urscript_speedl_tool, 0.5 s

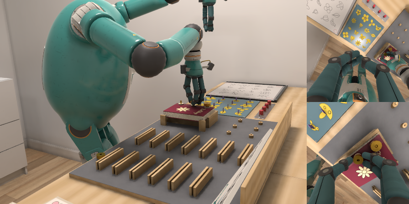R 134 286 1063, 1 100 0, 38 -1 -92, 22, tips 0 -20 146, 12 18 146, -12 18 146. L 229 38 1281, 0 100 0, 1 0 -100, 0, tips 0 5 144, 12 -4 147, -12 -4 147. Base. Camera 375, -1 26 97, 100 5 0

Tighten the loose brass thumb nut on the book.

speedl(in_tool([0.000, 0.005, 0.001, 0.01, -0.02, -2.23]), a=5) # right
rq_move(202) # right
set_thumb([0.000, 0.000, 0.000]) # right
set_index([0.000, 0.004, 0.000]) # right
set_middle([0.000, 0.000, 0.000]) # right
speedl(in_tool([0.000, 0.000, 0.000, 0.00, 0.00, 0.00]), a=5) # left
rq_move(255) # left
set_thumb([0.000, 0.000, 0.000]) # left
set_index([0.000, 0.000, 0.000]) # left
set_middle([0.000, 0.000, 0.000]) # left
set_base([0.000, 0.000, 0.000])
